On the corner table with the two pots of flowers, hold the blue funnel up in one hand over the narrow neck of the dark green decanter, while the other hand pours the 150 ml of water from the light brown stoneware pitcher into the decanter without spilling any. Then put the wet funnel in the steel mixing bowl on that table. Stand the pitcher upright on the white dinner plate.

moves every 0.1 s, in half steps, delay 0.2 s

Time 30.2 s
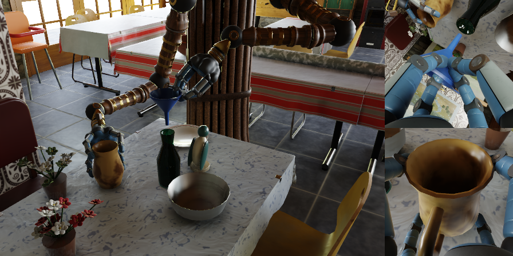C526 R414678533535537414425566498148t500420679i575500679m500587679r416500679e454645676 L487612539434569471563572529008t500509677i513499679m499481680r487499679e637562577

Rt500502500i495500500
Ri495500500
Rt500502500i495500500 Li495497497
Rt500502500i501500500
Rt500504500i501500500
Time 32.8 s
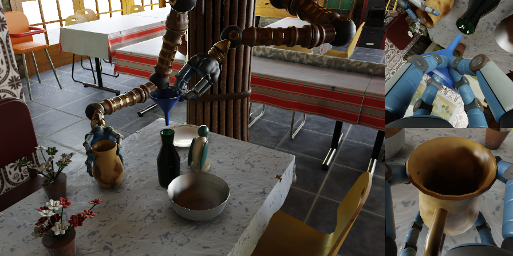C526 R414678533535537414425566498125t500437678i565503678m503582679r422498679e454645675 L487612539434569471563572529008t500509677i513499679m499481680r487499679e637562577

R503448503499498502500 L507516501500506500500
R503430500498494506500m495448490r551513488 L509522502503508500500
R504418498495488509500 L507528501503506500500
R508416491492482512500 L506528500500504500500
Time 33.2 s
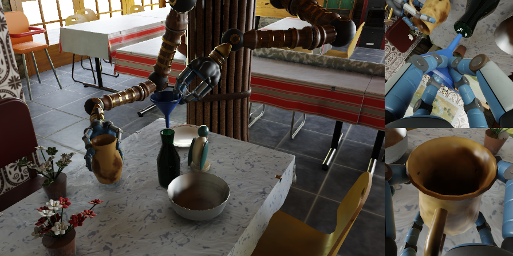C526 R414672533535537414424565498125t500437678i565503678m503582679r422499679e453644676 L488615539433569473564572527008t500509677i513499679m499481680r487499679e637562577

R511418483491476516500i451491483m494447490r551514488 L503524503
R519420474490474518500 L503518503
R523422467489472519500 L503510503r505497498
R528426461487472521500r551515487 L503504503
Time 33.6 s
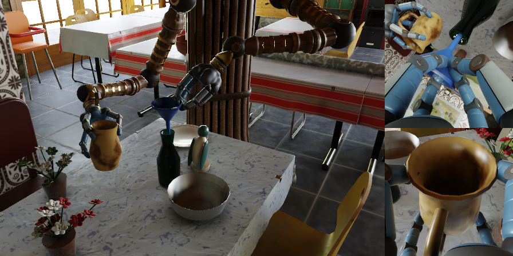C526 R416653529544538419419556482125t500438678i565503678m503582679r422499679e441640676 L488622539433570476565572526008t500509677i513499679m499481680r487499679e638564578

R530430455487472521500
R533436452489472519500m493448489r551516487
R534438450489474519500
R537440450487474521500 L502498504
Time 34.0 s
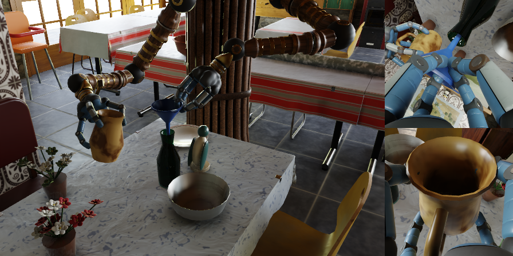C526 R423638519556540427418541460125t500438678i565503678m503582679r422499679e424631668 L488623539433570476565572526008t500509677i513499679m499481680r487499679e638565578

R538442449487472521500t501524494i451490483m492447489r551517487
R541442448489472519500
R543442450489474519500
R546444452487474521500t501523494r551518487
